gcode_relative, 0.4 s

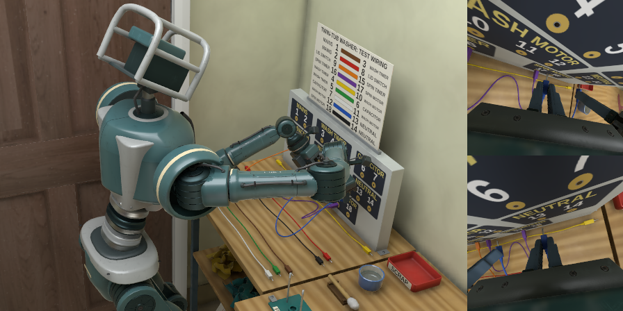R 602 -155 138, 42 11 -90, -11 -98 -17, 11. L 613 -33 135, 45 -48 -75, -9 -86 50, 11. Base. Camera -505 -1315 1149, 45 74 -49, 87 -49 5

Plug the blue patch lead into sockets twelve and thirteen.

T1 G91 G1 X4.0 Y-0.3 Z-1.6 A0.0 B0.0 C0.0 S0.0
T2 G91 G1 X4.9 Y-0.6 Z-0.8 A0.0 B0.0 C0.0 S0.0
